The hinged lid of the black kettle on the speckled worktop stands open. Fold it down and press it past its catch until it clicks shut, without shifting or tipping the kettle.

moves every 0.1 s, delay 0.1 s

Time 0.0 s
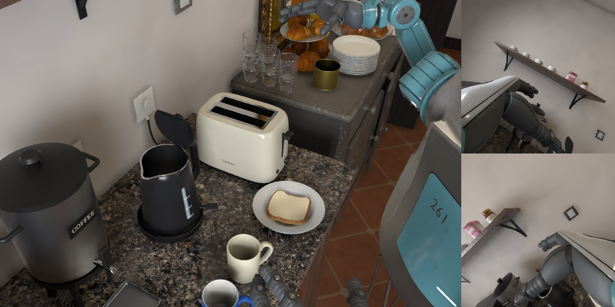C539 R538596476424511436436501577096t515488623i521606624m504606625e631652477 L522606322481509598592536514096t515512623i521394624m504394625e608655258

hold
Rt507504501i500503499m500501500
Rt537527501i501509496m500509499
Rt558557487i503525486m500522495
Rt550581466i505530479m500538482
Rt510587453i504527478m500535479
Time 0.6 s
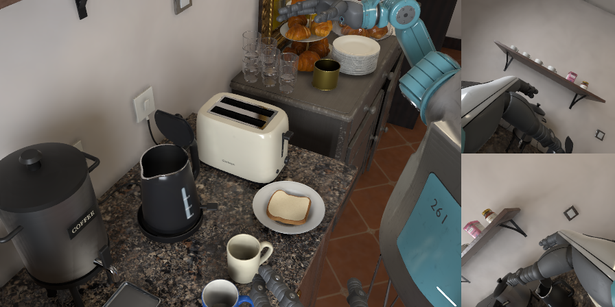C539 R538596476424511436436501577094t539502625i522611622m504612625e631652477 L522606322481509598592536514096t515512623i521394624m504394625e608655258

Rt485561464i503516485m500519487
Rt479532481i501506494m500507494
Rt489510495i499500500m500499501
Rt495495505i493474520m500478513
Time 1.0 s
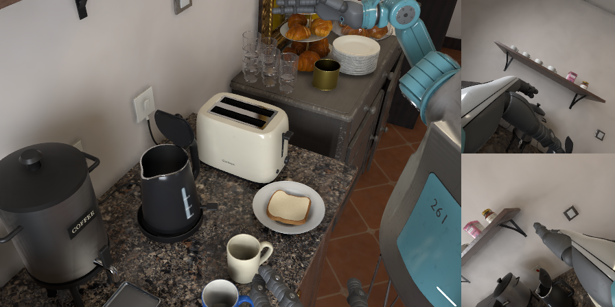C539 R538596476424511436436501577032t563598577i526641600m504650605e631652477 L522606322481509598592536514096t515512623i521394624m504394625e608655258

Rt492479512i491441528m500425515
Rt482465511i493421520m502401479
Rt471457500i497438506m502426457
Rt472463493m502469461
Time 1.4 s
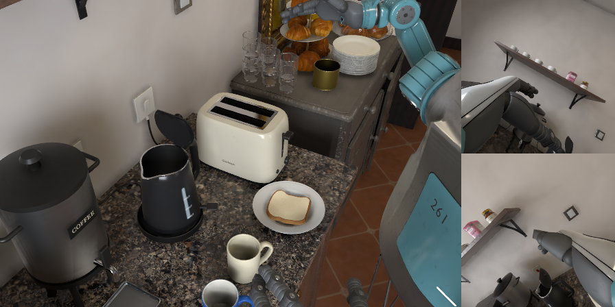C539 R538596476424511436436501577000t550582588i517586629m504574618e631652477 L522606322481509598592536514096t515512623i521394624m504394625e608655258

Rt481476495m501494484
Rt491491496i500496499m501498493
Rt498498498m500499494
R494503500503499499500t498498498i501495498m500500496
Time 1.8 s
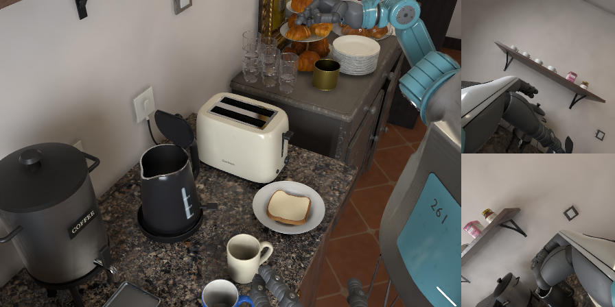C539 R538596476424511436436501577000t523546582i517553626m506544578e631652477 L522606322481509598592536514096t515512623i521394624m504394625e608655258

R485506500508498497500i500497499
R475510499513497495500i500497499
R469513499517497494500i500498500
R467514498519496494500i500499500
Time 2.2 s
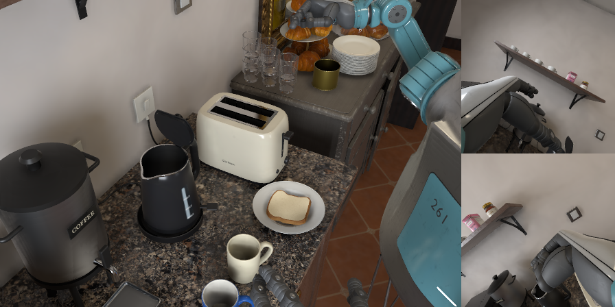C539 R532599476426521436434495575000t521544580i517549625m506544574e628649482 L522606322481509598592536514096t515512623i521394624m504394625e608655258

R467514498519496494500
R467515498518496493500e472488521
R467516498518496493500e470489519
R467516498519496494500
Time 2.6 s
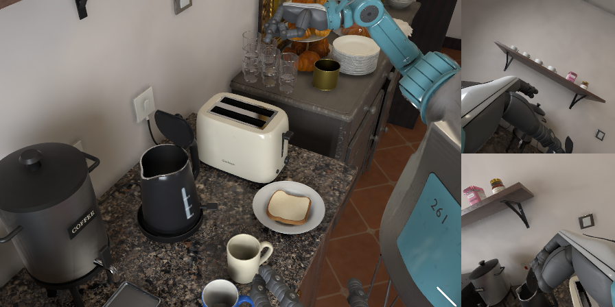C539 R520605475432541440429483569000t521544580i517548625m506544574e619642491 L523606322481509598592536514096t515512623i521394624m504394625e608655258

R468516498519497494500
R469516497518497494500e471487513
R469517496518496494500e468488511
R468518497519496494500e471482511
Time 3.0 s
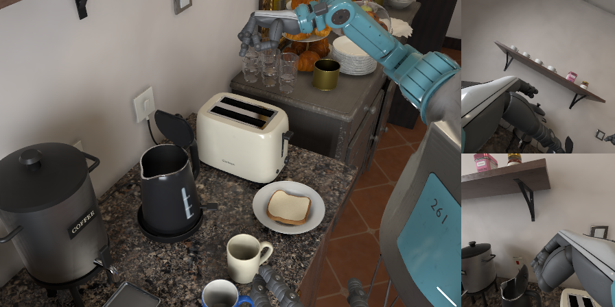C539 R507613475440563450423473558000t521544580i517548625m506544574e608636498 L523606322481509598592537514096t515512623i521394624m504394625e608655258

R469519497519496493500e473479511
R470520495518496493500e471483508
R471521495518496494500e470484505
R471522495519496494500e473480505
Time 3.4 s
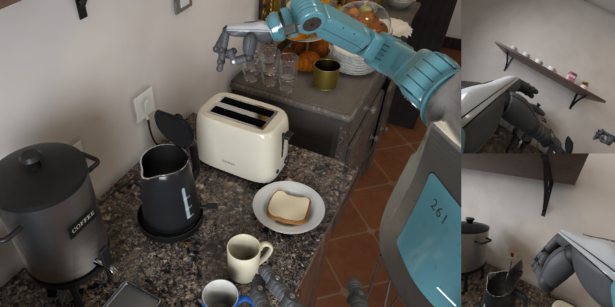C539 R492623473451581468416466543000t521544580i517548625m506544574e596629502 L523606322481509598592536514096t515512623i521394624m504394625e608655258

R472523495519496494500e473478504
R475526494518496494500e472482501
R478528494518496494500
R483526494516497495500
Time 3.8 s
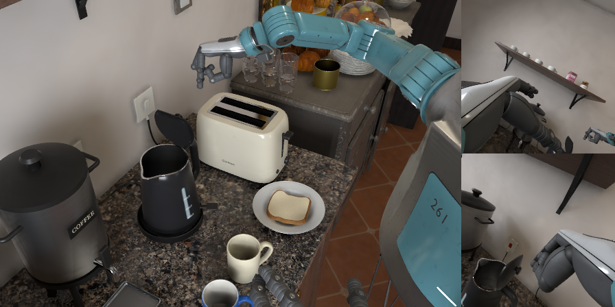C539 R482632472459590487411464530000t521544580i517548625m506544574e584620503 L522606322481509598592536514096t515512623i521394624m504394625e608655258

R489522494513498496500
R495514496508498497500
R499506499
hold
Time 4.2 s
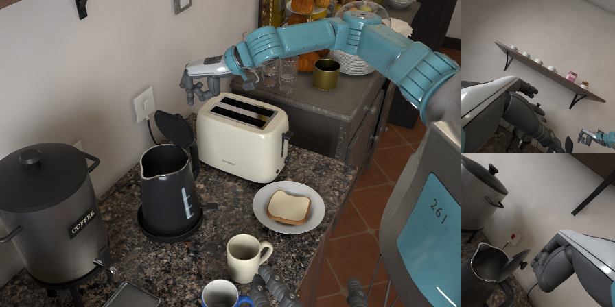C539 R476642470466594506408466518000t521544580i517548625m506544574e576614503 L522606322481509598592536514096t515512623i521394624m504394625e608655258

R500500500
hold
R497509496
R493523490
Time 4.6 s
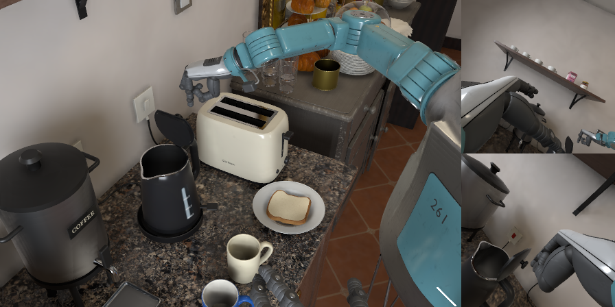C539 R476643470467594506408466517000t521544580i517548625m506544574e576614503 L522606322481509598592536514096t515512623i521394624m504394625e608655258

R488526483
R485518477
R483514472
R483517470e463470483
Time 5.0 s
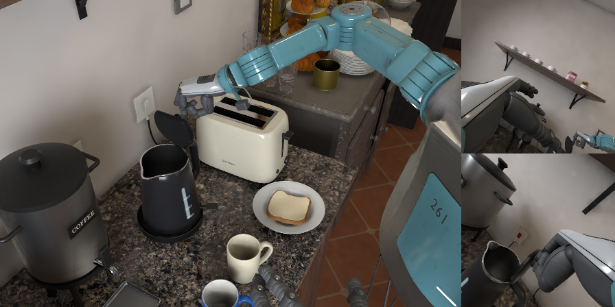C539 R471651464467594506408466517000t521544580i517548625m506544574e569609501 L522606322481509598592536514096t515512623i521394624m504394625e608655258

R484523472e460468478
R486526476e463471476
R489527481e466483475
R492526485e473489478
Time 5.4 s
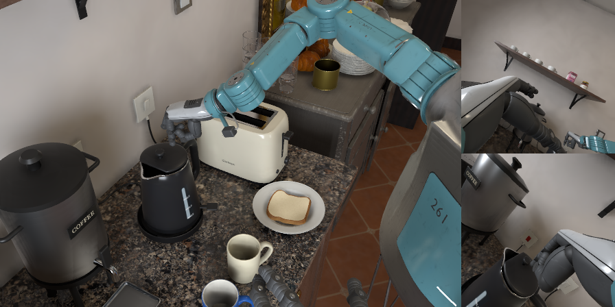C539 R464661452467594506408466517000t521544580i517548625m506544574e553597492 L522606322481509598592536515096t515512623i521394624m504394625e608655258

R495522490e480494483
R498517496e487497488
R500513499e492500493
R501513501500500500500e494501495
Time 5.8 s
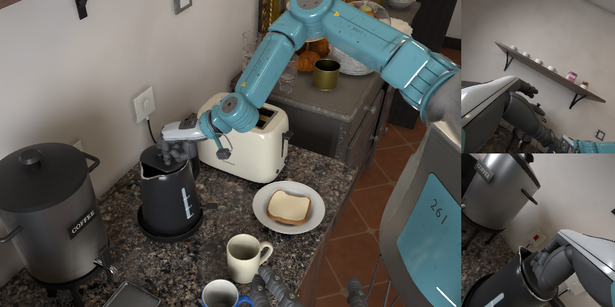C539 R462669448466594506408466517000t521544580i517548625m506544574e544593485 L522606322481509598592536514096t515512623i521394624m504394625e608655258

R501515501e493502494
R500516501e493500493
R500517502
hold
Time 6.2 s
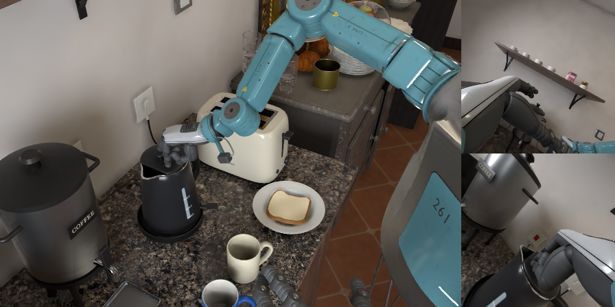C539 R462671447464593506408464517000t521544580i517548625m506544574e542592483 L523606322481508598592537514096t515512623i521394624m504394625e608655258

hold
R500514502
R500502502
R500487501i500499500
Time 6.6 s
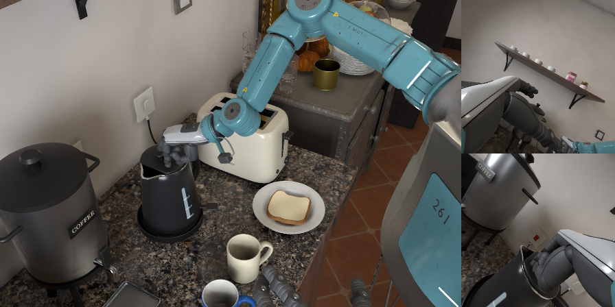C539 R462671447464593506408464517000t521544580i517549625m506544574e542592483 L523606322481508598592537514096t515512623i521394624m504394625e608655258

R503470501
R511459498
R521460496
R527466495
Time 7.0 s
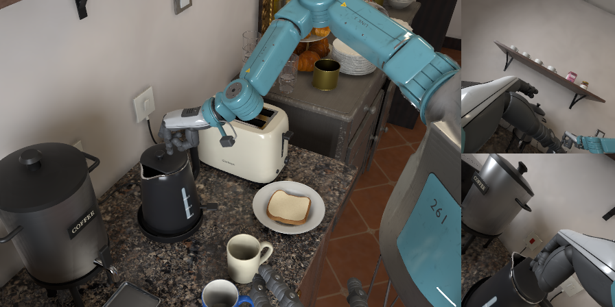C539 R464661447466594506408466517000t521544580i517547624m506544574e547588486 L522606322481509598592537514096t515512623i521394624m504394625e608655258

R532473494e525499516
R535477493e524505516
R533483494
R527489495
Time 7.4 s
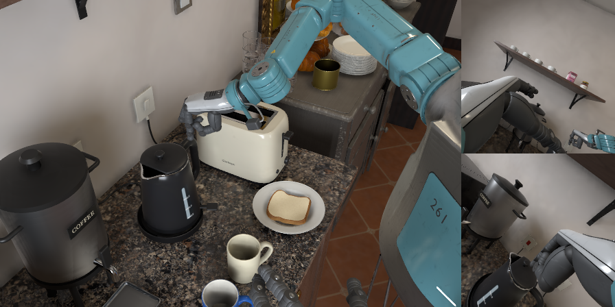C539 R479647445466594506408465517000t521544580i517547624m506544574e558588494 L522606322481509598592537514096t515512623i521394624m504394625e608655258

R515495497
hold
hold
hold
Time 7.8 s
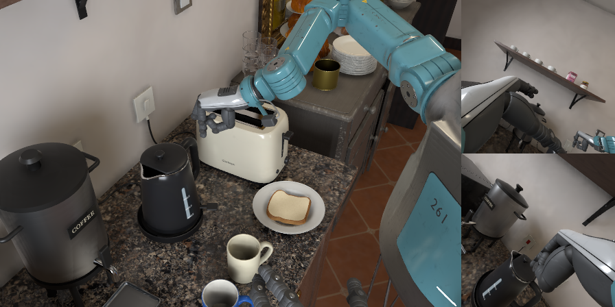C539 R484645444466594506408466517000t521544580i517547624m506544574e562592497 L522606322481509598592536514096t515512623i521394624m504394625e608655258

hold
hold
R500500500
hold
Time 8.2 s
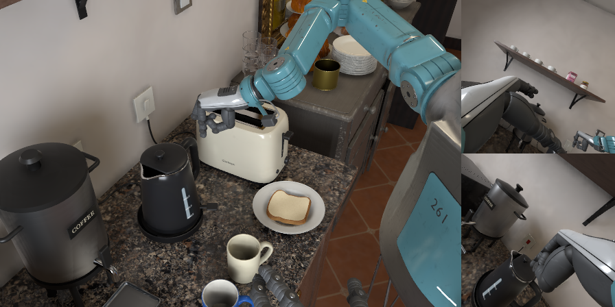C539 R484645444466594506408466517000t521544580i517547624m506544574e562592497 L522606322481509598592536514096t515512623i521394624m504394625e608654258

hold
hold
hold
hold
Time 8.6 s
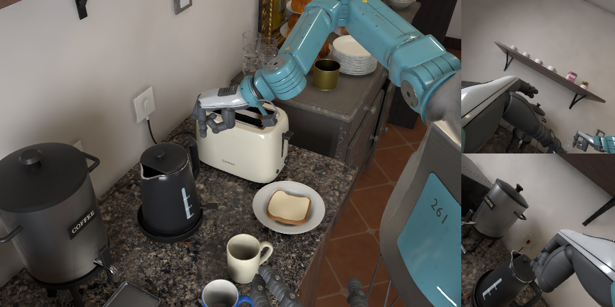C539 R484645444466594506408466517000t521544580i517547624m506544574e562592497 L522606322481509598592536514096t515512623i521394624m504394625e608654258

done
